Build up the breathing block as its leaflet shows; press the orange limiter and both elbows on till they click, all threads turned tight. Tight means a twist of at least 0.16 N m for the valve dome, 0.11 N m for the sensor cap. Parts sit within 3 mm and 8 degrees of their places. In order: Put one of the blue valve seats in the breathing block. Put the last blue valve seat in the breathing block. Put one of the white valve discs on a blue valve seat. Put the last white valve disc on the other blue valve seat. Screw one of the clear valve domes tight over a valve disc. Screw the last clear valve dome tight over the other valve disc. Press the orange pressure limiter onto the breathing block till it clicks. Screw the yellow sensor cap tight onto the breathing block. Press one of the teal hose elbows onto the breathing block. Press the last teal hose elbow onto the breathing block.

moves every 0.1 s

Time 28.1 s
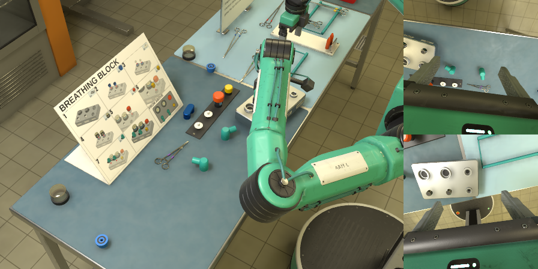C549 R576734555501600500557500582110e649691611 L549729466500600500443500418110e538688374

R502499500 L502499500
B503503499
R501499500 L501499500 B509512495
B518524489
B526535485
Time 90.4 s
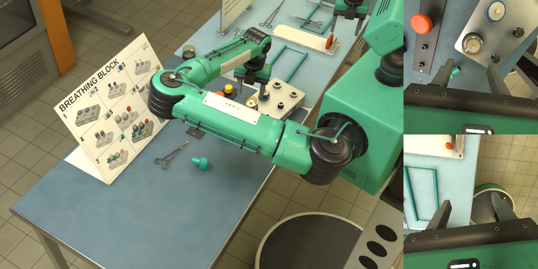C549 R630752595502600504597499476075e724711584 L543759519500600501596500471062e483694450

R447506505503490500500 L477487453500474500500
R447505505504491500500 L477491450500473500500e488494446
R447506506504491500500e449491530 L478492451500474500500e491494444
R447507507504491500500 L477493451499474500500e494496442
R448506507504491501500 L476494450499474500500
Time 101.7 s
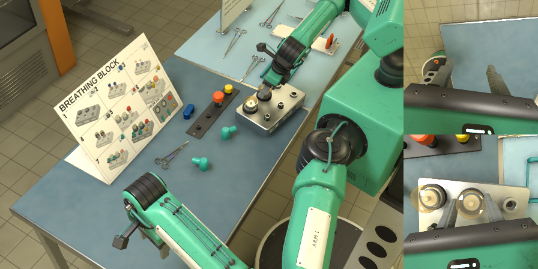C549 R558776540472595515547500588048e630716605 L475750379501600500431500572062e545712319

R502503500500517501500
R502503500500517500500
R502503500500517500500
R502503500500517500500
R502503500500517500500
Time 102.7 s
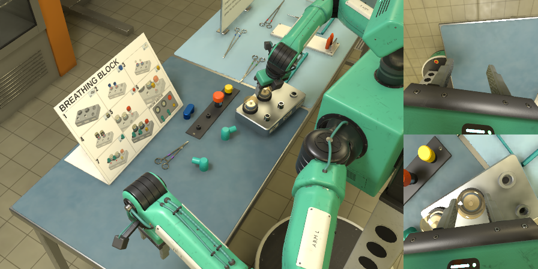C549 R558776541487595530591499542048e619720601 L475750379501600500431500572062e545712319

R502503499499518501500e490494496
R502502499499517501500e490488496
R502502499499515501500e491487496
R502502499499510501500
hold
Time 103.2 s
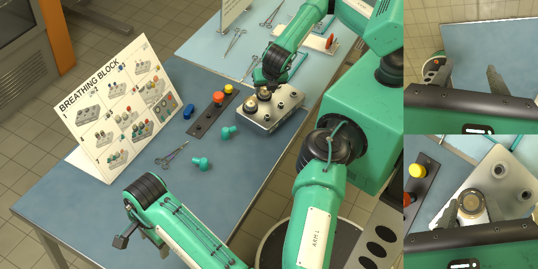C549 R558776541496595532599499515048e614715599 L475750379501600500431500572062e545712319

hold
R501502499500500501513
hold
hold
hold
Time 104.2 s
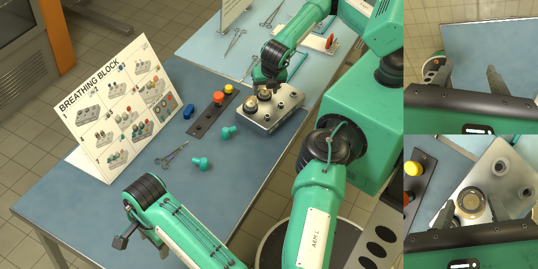C549 R558776540497597523599500514061e620718601 L475750379501600500431500572062e545712319

R502500498480499498500
R501499498488500499500
hold
R501499500499500500500
hold
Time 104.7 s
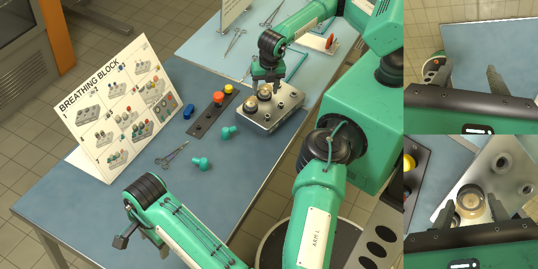C549 R558777540500600500599500515061e626721604 L475750379501600500431500572062e545712319

hold
hold
hold
R501500499500478500500e498495500
R501500499500456500500
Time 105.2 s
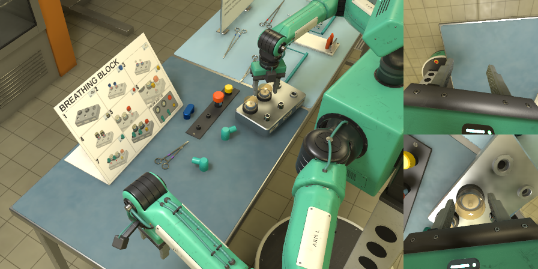C549 R558777540500600500596500527061e626720604 L475750379501600500431500572062e545712319

R501499500500449500500
R502499501501449500500
R502499501501448500500
R501499500500448500500
R501499500500448500500
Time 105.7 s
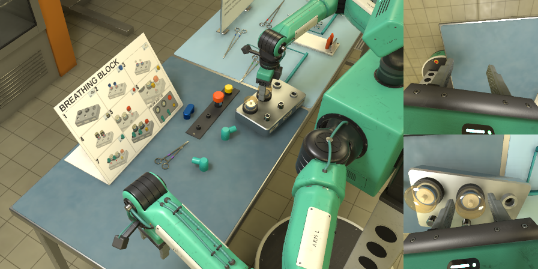C549 R559777540500600500540500592061e626718604 L475750379501600500431500572062e545712319

R501500500500448500500e499495500
R501500500500448500500
R501499500500452500500
R502499500500470500500
R502499500501489500500
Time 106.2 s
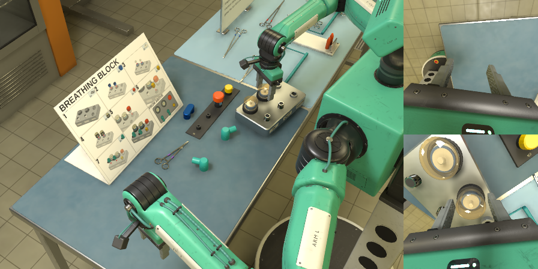C549 R558777540500600500450500586061e626716604 L475750379501600500431500572062e545712319

hold
R501499500500500500480
hold
hold
hold
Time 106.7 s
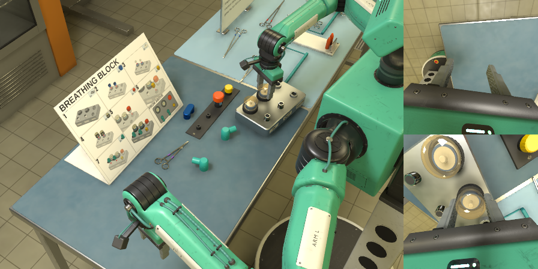C549 R558777540500600500448500585049e626716604 L475750379501600500431500572062e545712319

R502500499500504500500
R502500499500523500500
R502500499500543500490
R502500500500552501500e499502499
R502500500499555501500
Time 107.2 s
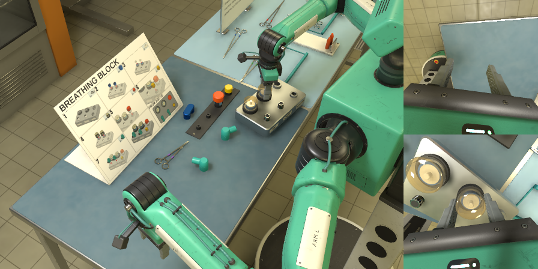C549 R558777540500600500499500600048e626717604 L475750379501600500431500572062e545712319

R502500500500555501500
R502500500500555501500
R502500500500555501500
R502499500500555501500e499503499
R502499500500554501500
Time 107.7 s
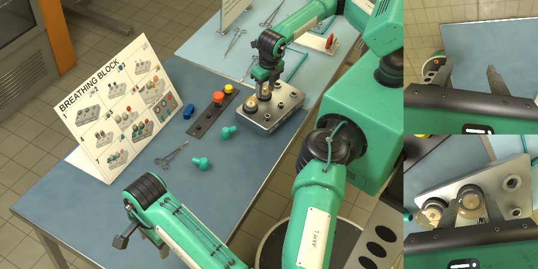C549 R558777540501600500585499553048e626719604 L475750379501600500431500572062e545712319

R502499500500554501500
R502499500500554501500
R502499500500555501500
R502499500500554501500
R502499500501554501500e500502500
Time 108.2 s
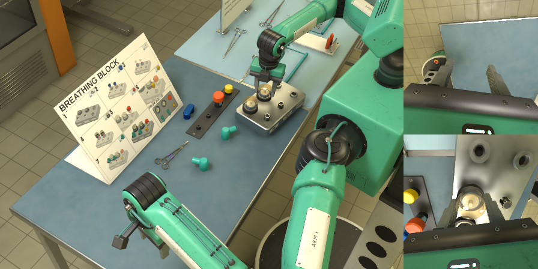C549 R558777540501600499589499454048e627723604 L475750379501600500431500572062e545712319

R502499500501554501500
R502499500501554501500
R502499500501554501500
R502499500501555501500
R502499500501554500500
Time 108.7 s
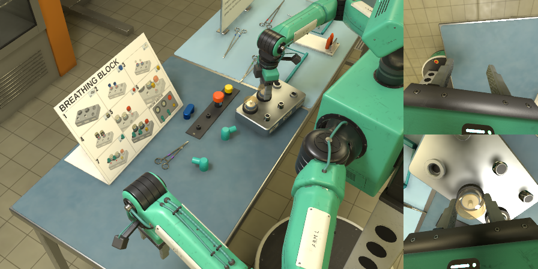C549 R558777540500600499507499400048e627726603 L475750379501600500431500572062e545712319

R502499500501554500500e498502499
R502499500501555500500
R502499500501554500500
R503499500501554500500
R503499500500554500500
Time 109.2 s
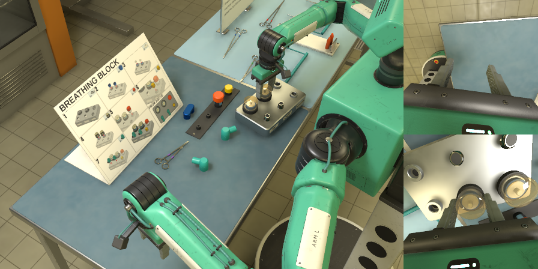C549 R558777540500600500419500441048e627728603 L475750379501600500431500572062e545712319

R502499500500554500500
R502499500500554500500
R502499500500555500500e499504499
R502498500500551500500
R502498500500531500500
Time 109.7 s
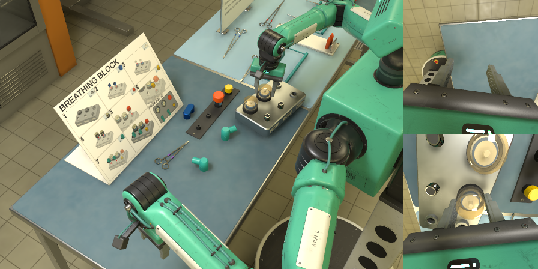C549 R558777540500600500407500537048e627732602 L475750379501600500431500572062e545712319

R502498500500511500500
hold
R502498500500500500500
hold
R502498500500500500513
hold
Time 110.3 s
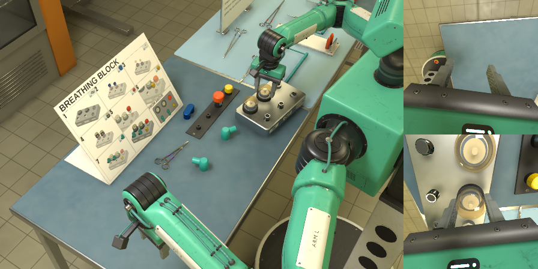C549 R558777540500600500411500546048e627732602 L475750379501600500431500572062e545712319

hold
hold
R501500500500496500500
R501500500500477500500
R501499500500457500500
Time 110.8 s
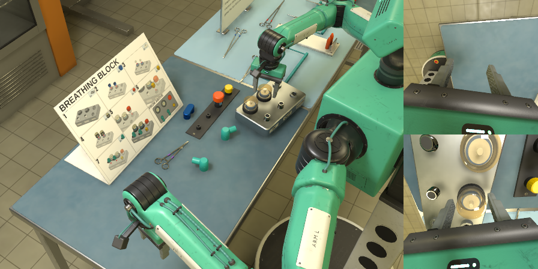C549 R559777540500600500408500540061e627732602 L475750379501600500431500572062e545712319

R501499500500448500500
R502499500500446500500
R502499500500446500500
R501499500500446500500e498490501
R501499500500446500500
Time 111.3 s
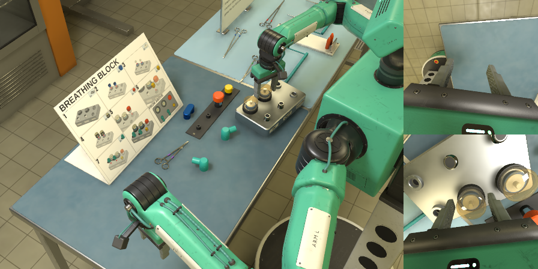C549 R558777540500600500421500438061e627728603 L475750379501600500431500572062e545712319

R501500500500445500500
R501499500500446501500
R501499500500446501500
R502499500500446500500
R502500500500446500500
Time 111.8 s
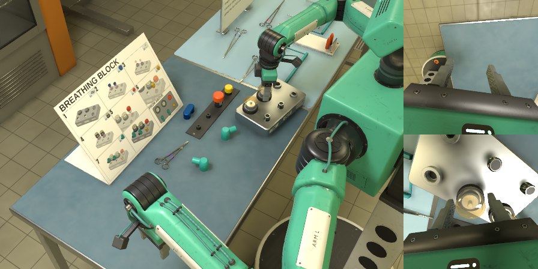C549 R559777540500600500512500401061e627725603 L475750379501600500431500572062e545712319

R501499500500446500500e499492501
R501499500500446500500
R501499500500445500500
R502499500500446500500
R502499501500446500500
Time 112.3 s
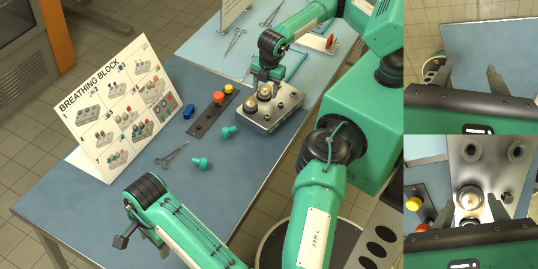C549 R558777540500600500591500459061e627722604 L475750379501600500431500572062e545712319

R501499500500446500500
R501499500500445500500e498493500
R501500500500446500500
R501499500500446500500
R501499500500446500500
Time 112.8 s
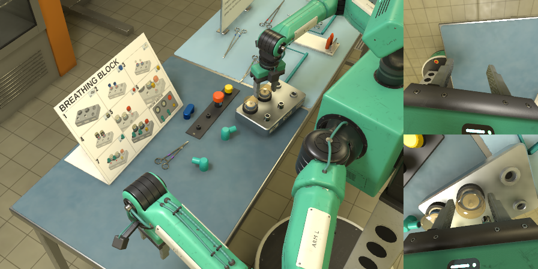C549 R558777540500600500583500556061e626719604 L475750379501600500431500572062e545712319

R502499500500446500500
R502500500500446500500e499493500
R501500500500446500500
R501499500500446500500
R502499500501446500500
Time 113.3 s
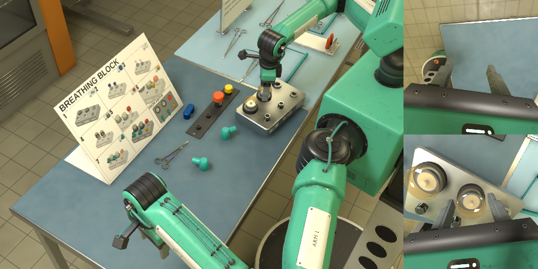C549 R558777540500600500496500600061e626717604 L475750379501600500431500572062e545712319

R501499500501450500500
R501499500500468500500
hold
hold
R502500500500500500480
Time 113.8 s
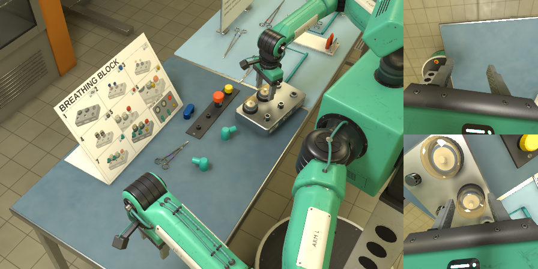C549 R558777540500600500450500586061e626716604 L475750379501600500431500572062e545712319

hold
R501499500
hold
R501499499500504500500
R501499499500523501500
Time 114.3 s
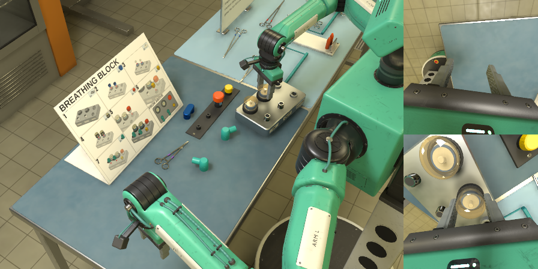C549 R558777540500600500450500587048e626716604 L475750379501600500431500572062e545712319

R501499499500543501490
R502499500500552500500e500502500
R501499500500554501500
R501499500500555501500
R501499500500554501500
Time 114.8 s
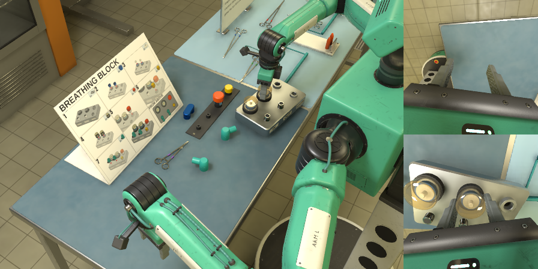C549 R558777540500600500531500595048e626718604 L475750379501600500431500572062e545712319

R501499500500555501500e500502500
R501499500500554501500
R502499500500554501500
R502499500500554501500
R502499500500555501500
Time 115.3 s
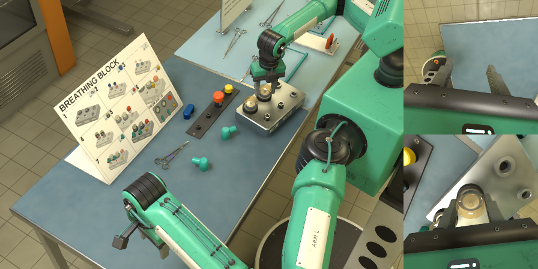C549 R558777540501600500599499513048e626720604 L475750379501600500431500572062e545712319

R502499500500555501500
R502499500500555501500e501503500
R502499500500554501500
R502499500501554501500
R502498500501554501500
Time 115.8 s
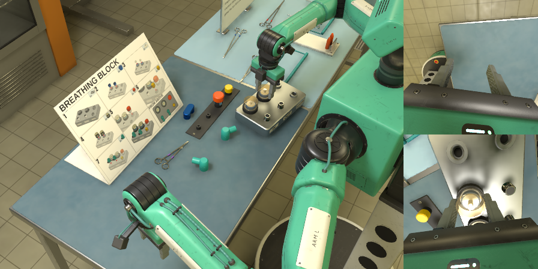C549 R558777540501600499570499428048e627723603 L475750379501600500431500572062e545712319

R502498500501554501500
R502498500501554501500
R503498500501554501500e499503499
R503498500501555500500
R503498500501554500500
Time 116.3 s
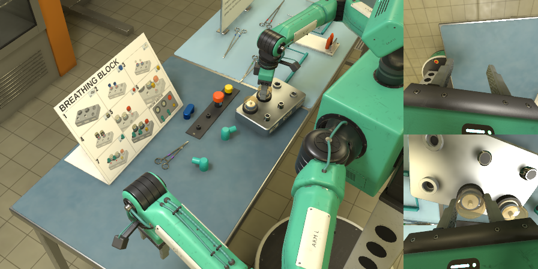C549 R558777540500600499476499403048e627726603 L475750379501600500431500572062e545712319

R503498500501554500500
R503498500501554500500
R503498500500554500500e498503498
R503498500500554500500
R503498499500554500500
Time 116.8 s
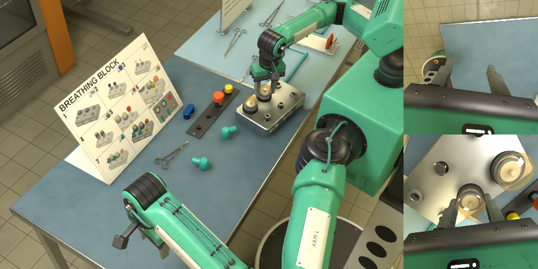C549 R558777540500600500405500470048e627730603 L475750379501600500431500572062e545712319

R502498499500554500500
R502498499500551500500
R502498501500534500490
R503499501500514501490
R503499501500505501490
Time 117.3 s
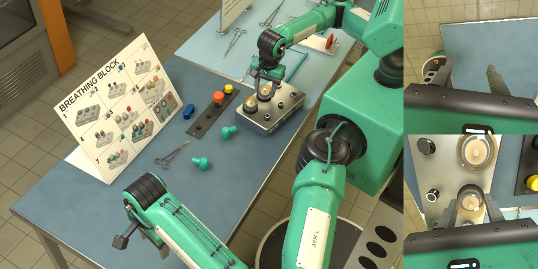C549 R558777540500600500410500544049e627733602 L475750379501600500431500572062e545712319

R502499500500503500500
hold
hold
hold
R503499500500503500513
hold
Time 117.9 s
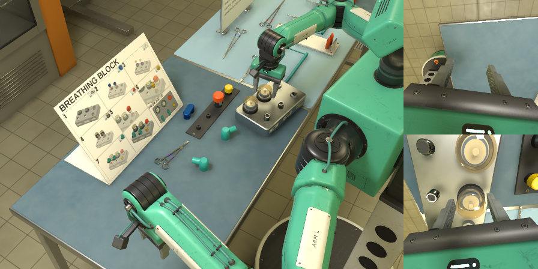C549 R558777540500600500411500546059e627733602 L475750379501600500431500572062e545712319

hold
hold
R501492500
R501478500
R496471500500496500503
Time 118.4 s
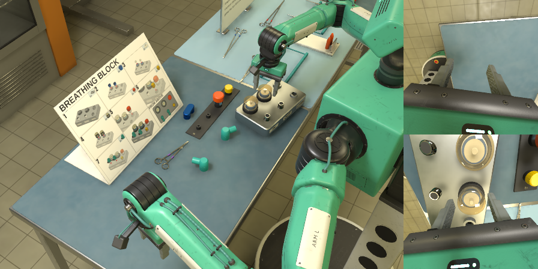C549 R559774540500600500412500548061e627731602 L475750379501600500431500572062e545712319

R487475500500490500500
R475485501500484500500
R463495502500479500500
R456500502500477500500
R454502502500476500500
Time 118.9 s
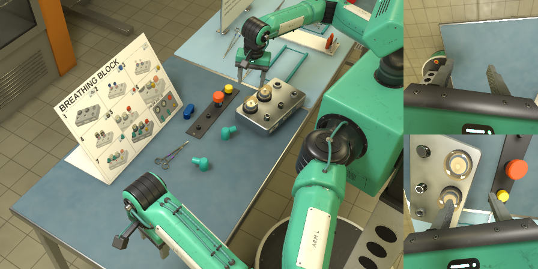C549 R545766540501600500403501522064e614726598 L475750379501600500431500572062e545712319

R455504502500476501500
R456505502500477501500
R462505502500480501500
R470505502500484501500
R481504501501489501500
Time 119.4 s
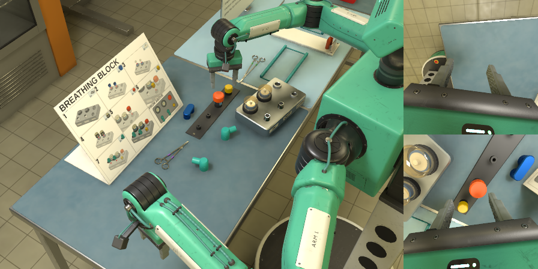C549 R520769541501600500402501479064e599725589 L475750379501600500431500572062e545712319

R492502501
R499500501500499501500
hold
R502499500500500501500
hold
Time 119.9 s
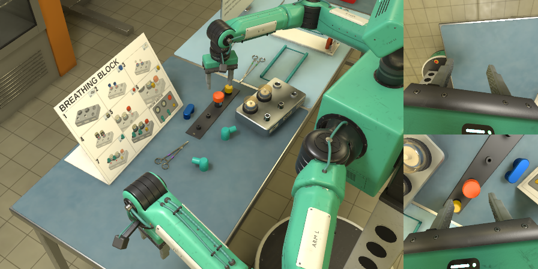C549 R518770541500600500403500474064e598724588 L475750379501600500431500572062e545712319

hold
R501506499
R501514498
R501516498
R501514498
